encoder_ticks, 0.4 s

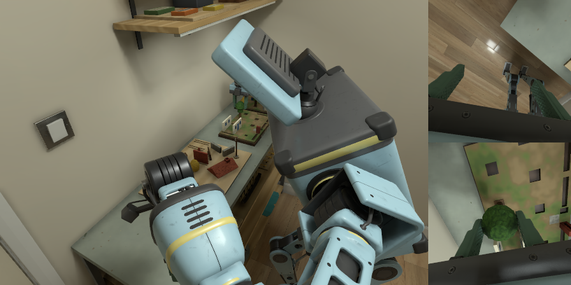R joints 120 108 -89 95 -90 92 -78, 289 -677 111, 0 0 -100, -91 42 0, 52. L joints 145 64 -94 120 110 -102 58, 408 301 244, -1 0 -100, 0 -100 0, 110. Torso joints 378. Base. Camera 290 624 741, 10 -82 -56, -100 -9 -4
3418,3273,1036,3126,1019,3098,1159,52,3699,2777,984,3414,3301,892,2705,110,378,0,0,2048

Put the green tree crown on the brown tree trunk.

3412,3273,1029,3126,1020,3084,1159,38,3699,2777,984,3414,3301,892,2706,110,378,0,0,2048
